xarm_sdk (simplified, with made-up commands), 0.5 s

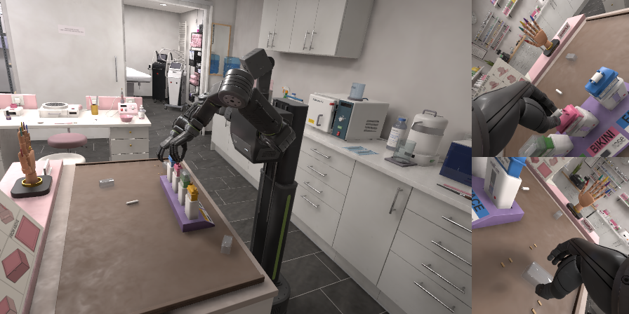R 401 -270 904, 0 0 -100, 96 30 0, 47, tips 12 10 104, 17 69 105, 3 69 105, -10 70 102, -23 71 92. L 420 28 1024, 0 13 -99, -100 6 1, 7, tips 13 -28 105, 17 -47 106, 3 -46 106, -11 -40 102, -23 -42 92. Base. Camera 681 1060 1452, -42 -84 -35, -90 41 10
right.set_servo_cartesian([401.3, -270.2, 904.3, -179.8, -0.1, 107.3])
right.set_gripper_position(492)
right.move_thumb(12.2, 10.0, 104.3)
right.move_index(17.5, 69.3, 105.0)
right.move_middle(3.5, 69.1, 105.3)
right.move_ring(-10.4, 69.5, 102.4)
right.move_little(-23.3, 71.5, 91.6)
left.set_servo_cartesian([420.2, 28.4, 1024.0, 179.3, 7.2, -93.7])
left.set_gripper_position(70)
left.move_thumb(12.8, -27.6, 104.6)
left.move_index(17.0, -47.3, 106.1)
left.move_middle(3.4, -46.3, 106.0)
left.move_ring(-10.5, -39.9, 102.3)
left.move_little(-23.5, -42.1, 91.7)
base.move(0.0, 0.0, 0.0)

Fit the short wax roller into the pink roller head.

right.set_servo_cartesian([401.5, -269.8, 904.4, -179.9, -0.1, 107.3])
right.set_gripper_position(493)
right.move_thumb(12.3, 9.9, 104.3)
right.move_index(17.4, 69.3, 105.0)
right.move_middle(3.5, 69.2, 105.2)
right.move_ring(-10.4, 69.3, 102.4)
right.move_little(-23.0, 70.8, 91.6)
left.set_servo_cartesian([421.1, 29.5, 1016.7, 178.5, 12.9, -95.4])
left.set_gripper_position(0)
left.move_thumb(13.2, -41.5, 100.3)
left.move_index(16.8, -39.1, 103.1)
left.move_middle(3.7, -40.9, 103.6)
left.move_ring(-10.5, -40.8, 102.3)
left.move_little(-23.4, -42.1, 91.7)
